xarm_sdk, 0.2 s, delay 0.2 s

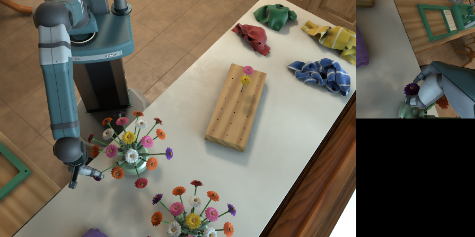R 634 10 139, 14 55 -83, -43 -72 -55, 23, tips 15 20 124, 15 71 125, 7 44 67. Base. Camera 1047 192 1177, -49 11 -87, 18 98 3
arm.set_servo_cartesian([633.8, 10.2, 139.4, -146.4, 7.6, -25.7])
arm.set_gripper_position(204)
arm.move_thumb(15.2, 19.6, 123.9)
arm.move_index(15.3, 70.8, 125.2)
arm.move_middle(6.7, 44.4, 66.6)
base.move(0.0, 0.0, 0.0)

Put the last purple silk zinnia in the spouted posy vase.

arm.set_servo_cartesian([629.9, 18.2, 134.8, -146.4, 7.6, -24.8])
arm.set_gripper_position(74)
arm.move_thumb(15.9, 25.0, 123.1)
arm.move_index(15.5, 66.5, 124.6)
arm.move_middle(6.7, 44.6, 66.3)
